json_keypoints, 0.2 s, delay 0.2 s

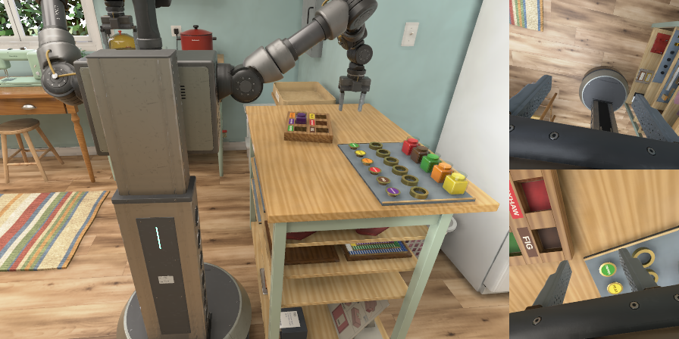R 317 -688 984, 0 1 -100, -10 -100 -1, 66. L 535 235 1181, 0 0 -100, 0 -100 0, 110. Base. Camera -893 -234 1390, 87 -5 -49, -6 -100 1
{"right": {"points": [316.7, -689.3, 1103.7, 321.1, -645.5, 984.1, 312.9, -730.7, 983.3]}, "left": {"points": [535.6, 235.5, 1301.2, 535.4, 170.5, 1181.2, 535.5, 300.5, 1181.1]}, "base": [0.0, 0.0, 0.000]}

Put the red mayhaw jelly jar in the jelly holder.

{"right": {"points": [251.5, -774.6, 1089.3, 252.7, -731.9, 969.2, 249.1, -817.5, 969.4]}, "left": {"points": [535.6, 235.6, 1301.2, 535.5, 170.5, 1181.2, 535.5, 300.5, 1181.2]}, "base": [0.0, 0.0, -0.001]}
